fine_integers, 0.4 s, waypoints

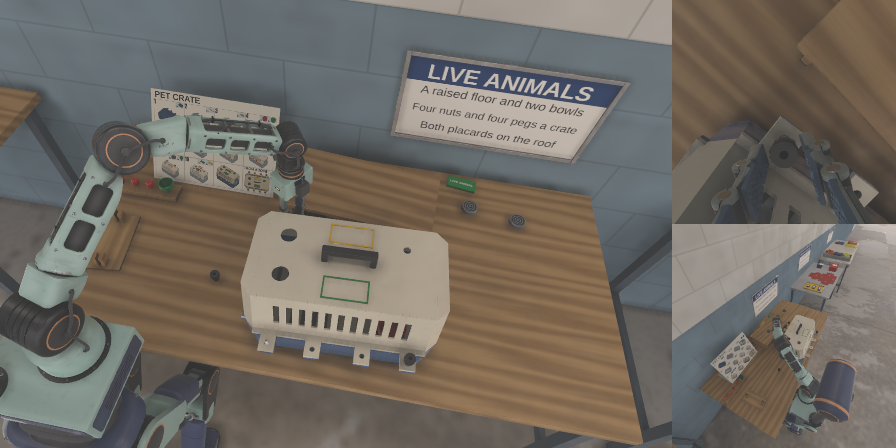R 502 -372 191, -1 0 -100, 83 -56 0, 36. Base. Camera -222 -567 1192, 58 6 -81, 17 -98 5
50162,-37229,19146,-27719,-14771,113,3610,0,0,0

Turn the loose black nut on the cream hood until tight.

50204,-37266,19140,-24289,-19938,128,1716,0,-12,0
